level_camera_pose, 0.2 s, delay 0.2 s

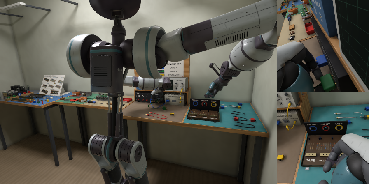R 430 337 1065, -59 80 9, 54 31 79, 10, tips 24 37 133, 26 80 135, 9 54 93. L 160 503 1579, 12 96 27, 92 0 -40, 3, tips 19 -43 133, 26 -78 136, 9 -54 92. Base. Camera 1383, -1 24 97, 100 6 0
R608584516441580509554531579010t500500500i500500500m500500500 L540626645512596527592500460003t500500500i500500500m500500500 B500500500

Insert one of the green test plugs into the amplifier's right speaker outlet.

R608584517441580508554531579010 L541626647512596526592500460000t507483491i504519490m500501493
